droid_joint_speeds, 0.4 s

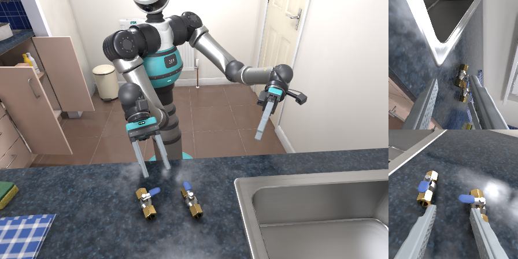R joints 23 -7 39 136 -1 -95 157, 416 -385 73, 77 -33 -56, -39 -92 0, 48. L joints 55 6 -28 66 -102 70 48, 556 -105 98, 21 -88 -42, 22 -38 90, 44. Torso joints 222. Camera 774 -629 523, -53 59 -61, 75 66 -2

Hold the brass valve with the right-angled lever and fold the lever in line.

[-0.25, 0.07, 0.53, 0.01, 0.66, 0.11, -0.28, 0.40, 0.00, 0.00, 0.00, -0.01, 0.00, 0.00, 0.00, 0.45, 0.000]
